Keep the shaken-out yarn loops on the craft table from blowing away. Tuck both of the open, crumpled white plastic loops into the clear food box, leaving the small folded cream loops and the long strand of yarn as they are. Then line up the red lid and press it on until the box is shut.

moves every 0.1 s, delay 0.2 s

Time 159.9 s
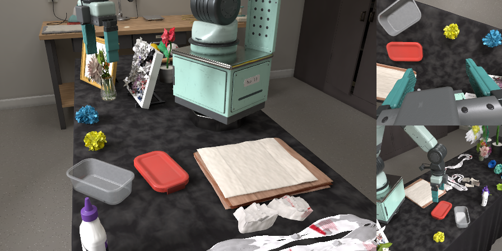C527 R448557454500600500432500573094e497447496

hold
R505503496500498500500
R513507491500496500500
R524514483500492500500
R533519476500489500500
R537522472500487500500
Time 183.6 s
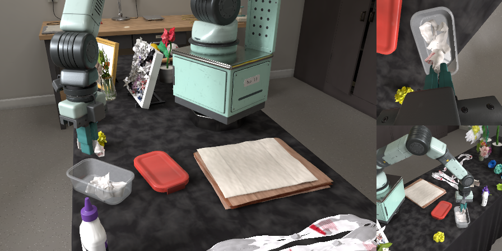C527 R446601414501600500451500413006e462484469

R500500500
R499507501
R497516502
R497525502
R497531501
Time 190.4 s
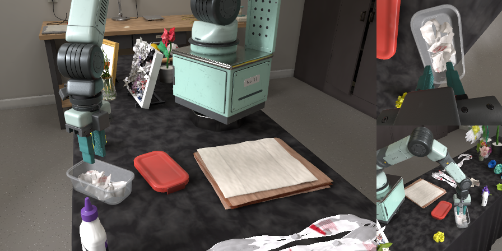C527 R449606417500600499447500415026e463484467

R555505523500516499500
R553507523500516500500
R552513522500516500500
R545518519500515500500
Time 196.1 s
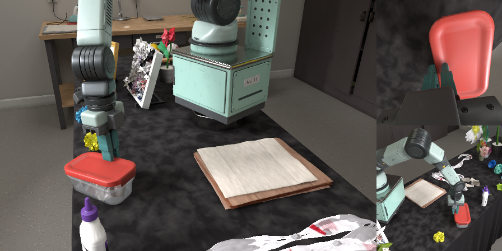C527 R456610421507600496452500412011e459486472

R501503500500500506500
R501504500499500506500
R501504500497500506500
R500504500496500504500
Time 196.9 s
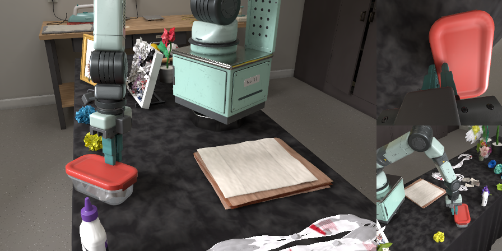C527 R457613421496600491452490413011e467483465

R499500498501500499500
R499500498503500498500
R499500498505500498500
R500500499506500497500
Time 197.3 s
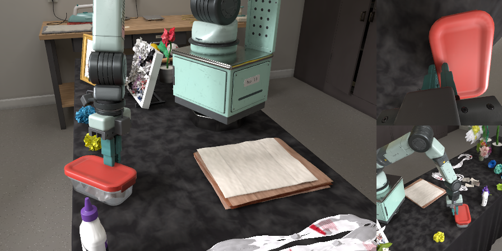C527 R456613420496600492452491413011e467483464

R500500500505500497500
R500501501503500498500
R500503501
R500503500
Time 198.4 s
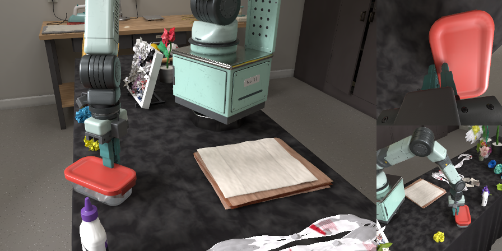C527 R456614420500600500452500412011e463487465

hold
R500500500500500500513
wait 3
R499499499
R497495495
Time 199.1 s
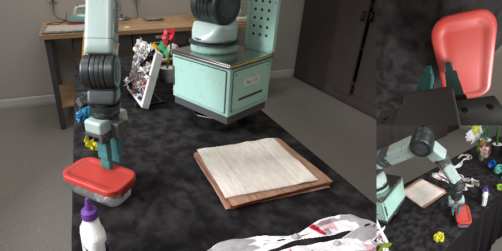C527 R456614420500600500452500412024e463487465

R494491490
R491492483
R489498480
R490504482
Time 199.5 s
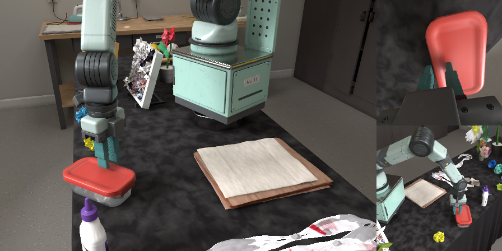C527 R454611417500600500452500412024e463487465

R493508488
R497506494500500501500
hold
hold
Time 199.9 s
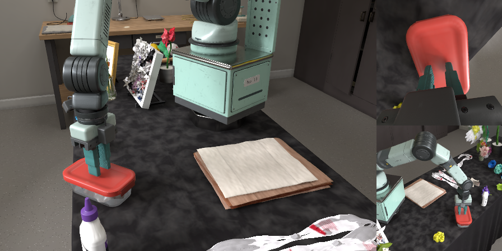C527 R451613411500600500452500412024e461492463

hold
R500501500
R500503500
R500506500
R500506500
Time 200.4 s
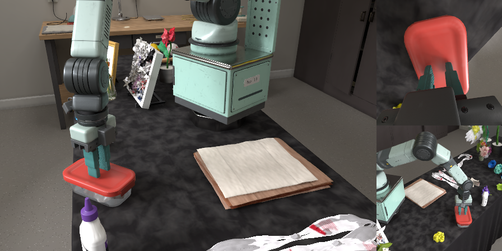C527 R451613411500600500452500412024e462492463

R500508500
R499510500
R499512500
R499515500
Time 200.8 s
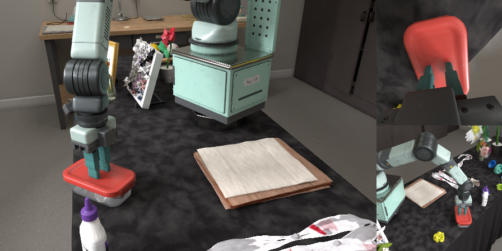C527 R451614411500600500452500412024e462493462

R500517500
R500520500
R500500500500500500500
hold
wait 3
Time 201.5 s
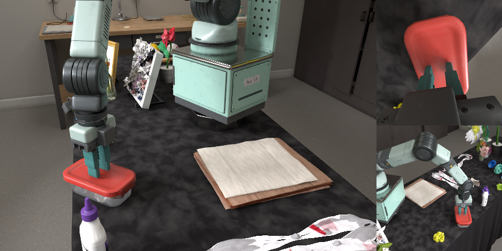C527 R451614411500600500452500412024e462493463

hold
R499499500
R499493500
R499484500500500500540
R500472500500500500540
R500466500500500500540
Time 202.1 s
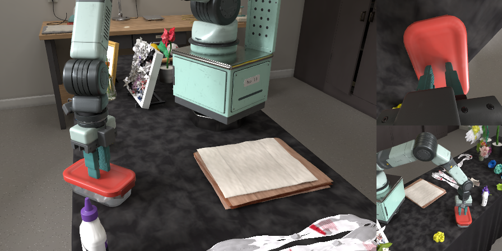C527 R451614411500600500452500412024e462493463

R500462500500500500540
R500464500500500500534
R500472500
R501482500
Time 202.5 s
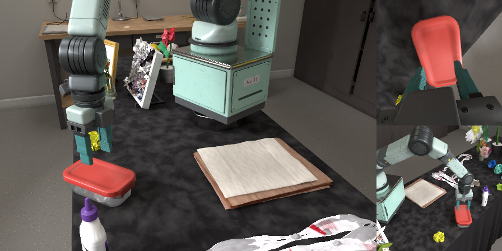C527 R451601411500600500452500412060e464484467

R500491500
hold
hold
hold
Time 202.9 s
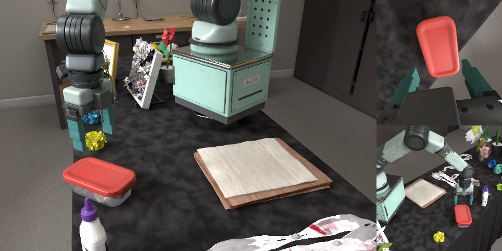C527 R451592411500600500452500412080e465479470

hold
hold
hold
hold
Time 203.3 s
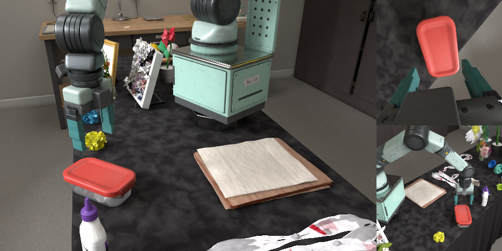C527 R451592411500600500452500412080e465479470

hold
hold
hold
hold
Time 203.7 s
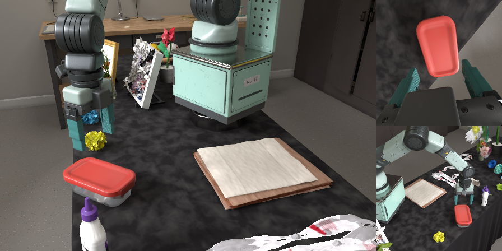C527 R451592411500600500452500412080e465479470

done
